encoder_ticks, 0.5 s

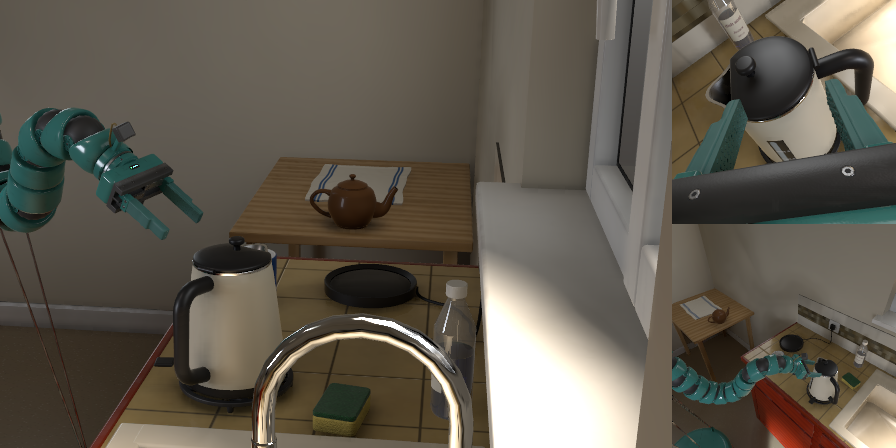R joints 43 9 -2 31 12 -31 -6, 648 -560 267, 78 -36 -51, -46 -89 -7, 66. Torso joints 845. Camera 1048 -1924 736, -11 94 -32, 99 12 0
2534,2151,2026,2399,2185,1697,1981,66,845

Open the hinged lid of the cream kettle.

2474,2154,2042,2402,2169,1695,1972,66,845
